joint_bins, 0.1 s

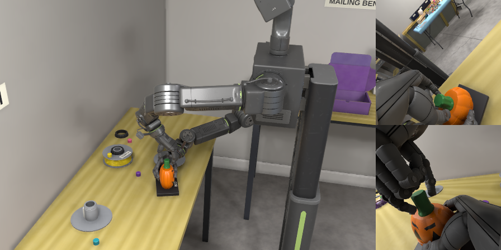R joints 12 13 -42 81 77 -32 5, 430 92 54, -28 84 -47, 95 31 0, 52, tips 13 6 105, 18 70 105, 4 70 105, -11 68 102, -23 66 92. L joints 90 16 -125 80 124 -76 -137, 429 90 121, 7 -2 -100, 99 -13 7, 16, tips 13 -19 104, 13 -59 105, 5 -37 62, -8 -34 55, -18 -33 50. Torso joints 866. Base. Camera 84 1429 1000, 17 -87 -46, -98 -20 2

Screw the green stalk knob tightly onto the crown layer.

128 128 128 128 128 128 128 119 128 114 132 128 135 130 128 132 129 128 130 129 128 128 128 132 129 128 133 127 128 130 74 128 132 128 128 123 128 128 128 128 128 128 128 128 128 128 128 128 128 128
